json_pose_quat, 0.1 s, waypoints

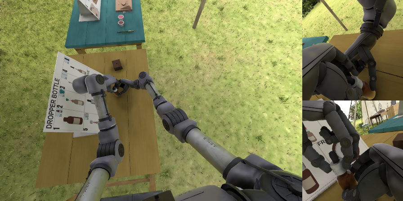R 606 106 39, -27 83 -49, 91 38 14, 25, tips 15 24 125, 22 65 125, 5 63 125, -12 43 56, -28 40 51. L 598 109 92, 0 0 -100, -65 76 0, 23, tips 15 -27 124, 22 -65 125, 5 -65 125, -11 -40 65, -27 -37 59. Base. Camera 214 -16 747, 35 -10 -93, -28 -96 0
{"right": {"position": [0.606, 0.106, 0.039], "rotation": [0.383, -0.449, -0.738, -0.327], "gripper": 0.025, "thumb": [0.015, 0.024, 0.125], "index": [0.022, 0.065, 0.125], "middle": [0.005, 0.063, 0.125], "ring": [-0.012, 0.043, 0.056], "little": [-0.028, 0.040, 0.051]}, "left": {"position": [0.598, 0.109, 0.092], "rotation": [0.002, 0.347, -0.938, 0.000], "gripper": 0.023, "thumb": [0.015, -0.027, 0.124], "index": [0.022, -0.065, 0.125], "middle": [0.005, -0.065, 0.125], "ring": [-0.011, -0.040, 0.065], "little": [-0.027, -0.037, 0.059]}, "base": [0.000, 0.000, 0.000]}

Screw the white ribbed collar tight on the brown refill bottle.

{"right": {"position": [0.604, 0.107, 0.035], "rotation": [0.381, -0.450, -0.739, -0.326], "gripper": 0.011, "thumb": [0.016, 0.054, 0.116], "index": [0.020, 0.044, 0.117], "middle": [0.005, 0.053, 0.121], "little": [-0.027, 0.040, 0.051]}, "left": {"position": [0.599, 0.110, 0.090], "rotation": [0.000, 0.076, -0.997, -0.003], "gripper": 0.005, "thumb": [0.016, -0.039, 0.121], "index": [0.022, -0.059, 0.124], "middle": [0.005, -0.060, 0.123], "ring": [-0.011, -0.040, 0.063], "little": [-0.027, -0.037, 0.057]}}
